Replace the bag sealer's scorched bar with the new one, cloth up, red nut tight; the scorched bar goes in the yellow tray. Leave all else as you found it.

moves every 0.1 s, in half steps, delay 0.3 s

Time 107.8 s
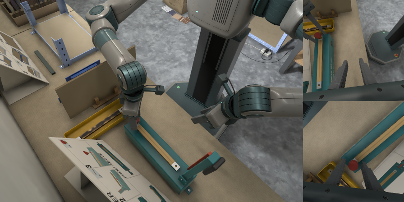C555 R488692359500600500483500401050e456635438 L545675355469588536576500565036e650610335

R500456503497500500500
R498444506486500504500
R492436514472500509500
R488430524462500513500
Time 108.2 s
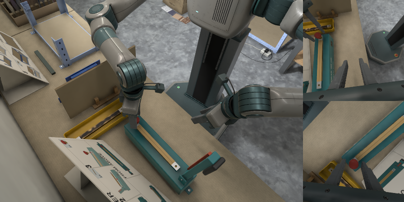C555 R488689360500600500483500401050e456634438 L545675355469588536576500565036e651610335

R486426533457500514500
R484424539457500514500
R486426540457500514500
R487438538463500511500
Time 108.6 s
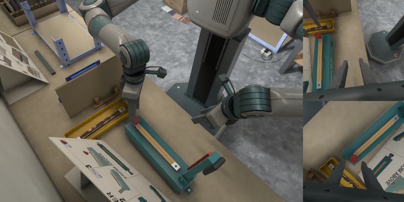C555 R486677362493598481484480403050e447629446 L545675355469588536576500565036e651610335

R490450531470500509500
R494468521
R497484510493500502500
hold
